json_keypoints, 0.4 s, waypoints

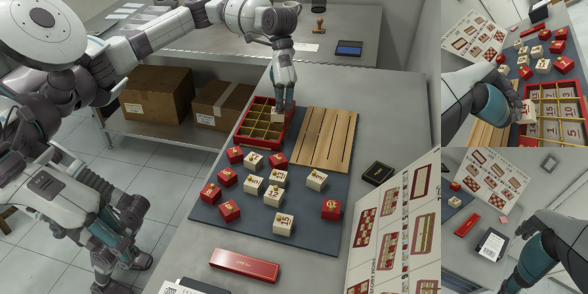R 591 -416 284, -1 0 -100, 100 0 -1, 119, tips 21 -14 152, 30 130 154, 6 130 155. L 737 286 116, -1 1 -100, -50 87 1, 0, tips 22 -49 153, 33 -68 154, 9 -68 155. Base. Camera 957 -644 765, -33 69 -65, 93 36 -9
{"right": {"points": [591.7, -415.7, 404.0, 521.1, -415.6, 284.7, 660.1, -415.7, 283.4], "thumb": [21.3, -13.6, 151.9], "index": [29.9, 129.6, 153.6], "middle": [5.8, 130.3, 154.5]}, "left": {"points": [738.1, 285.5, 236.1, 732.3, 294.9, 116.2, 742.2, 277.5, 116.0], "thumb": [22.3, -48.7, 153.2], "index": [33.4, -68.1, 154.2], "middle": [9.0, -68.1, 155.2]}, "base": [0.0, 0.0, 0.000]}

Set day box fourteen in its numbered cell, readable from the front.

{"right": {"points": [591.5, -416.1, 403.8, 520.8, -416.0, 284.5, 659.8, -416.2, 283.1], "thumb": [21.2, -13.5, 151.9]}, "left": {"points": [738.7, 304.8, 222.9, 732.3, 314.5, 103.1, 740.2, 296.1, 102.8], "thumb": [21.9, -56.4, 150.9], "index": [33.1, -65.3, 153.2], "middle": [8.4, -63.2, 153.1]}, "base": [0.0, 0.1, 0.000]}
